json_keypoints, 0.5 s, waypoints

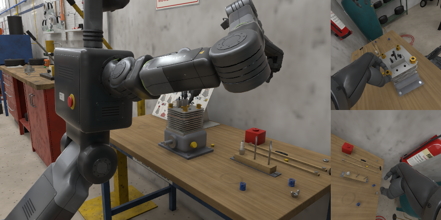R 413 -379 1113, 0 0 -100, 97 -25 0, 14, tips 14 27 124, 15 68 125, 7 43 74, -10 40 66, -22 39 59. L 470 34 969, -26 2 -97, 7 100 0, 7, tips 16 -32 124, 16 -63 126, 6 -45 63, -10 -43 56, -22 -42 51. Base. Camera -352 -892 1233, 58 78 -24, 80 -60 -1
{"right": {"points": [413.6, -378.8, 1232.8, 396.9, -375.1, 1112.8, 429.8, -383.7, 1112.8], "thumb": [14.4, 26.6, 124.1], "index": [15.3, 67.6, 125.1], "middle": [6.6, 43.5, 73.8], "ring": [-9.9, 40.1, 66.0], "little": [-21.5, 39.0, 59.2]}, "left": {"points": [500.2, 31.2, 1085.5, 470.5, 46.8, 969.5, 468.6, 20.3, 969.4], "thumb": [16.2, -32.4, 124.3], "index": [15.6, -63.0, 125.6], "middle": [6.1, -45.0, 63.0], "ring": [-9.7, -42.9, 55.9], "little": [-21.8, -42.0, 51.0]}, "base": [0.0, 0.0, 0.000]}

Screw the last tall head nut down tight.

{"right": {"points": [412.4, -377.5, 1233.7, 395.9, -374.0, 1113.7, 428.8, -382.6, 1113.7], "thumb": [13.9, 26.0, 124.6], "index": [15.3, 67.3, 125.1], "middle": [6.5, 44.0, 73.9], "ring": [-9.9, 40.1, 66.4], "little": [-21.2, 39.2, 58.4]}, "left": {"points": [487.6, 58.9, 1085.7, 460.2, 41.7, 969.7, 475.4, 28.8, 969.7], "thumb": [16.0, -45.2, 120.3], "index": [17.6, -49.7, 120.8], "middle": [6.2, -43.3, 70.3], "ring": [-9.6, -40.8, 61.9], "little": [-21.5, -39.9, 56.7]}, "base": [-0.1, 0.1, 0.000]}
